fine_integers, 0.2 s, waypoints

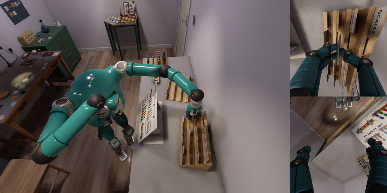R 352 -120 366, 0 0 -100, 0 100 0, 126, tips 0 -75 146, 12 74 147, -12 74 147. L 607 333 185, 4 2 -100, 84 54 4, 0, tips 0 7 144, 12 -6 146, -12 -6 146. Base. Camera 779 -223 1041, -49 43 -76, 73 68 -8
35208,-11976,36638,24,31386,17,12610,0,-7489,14558,1151,7364,14674,-1152,7364,14674,60692,33292,18497,14975,27339,592,0,0,743,14414,1152,-631,14589,-1152,-587,14624,0,0,0

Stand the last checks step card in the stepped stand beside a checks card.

35204,-11925,36618,25,31390,21,12610,0,-7487,14560,1151,7360,14675,-1152,7360,14675,60911,33082,15297,14957,27300,608,0,0,-1872,12723,1151,1472,13416,-1152,1705,13357,0,3,1
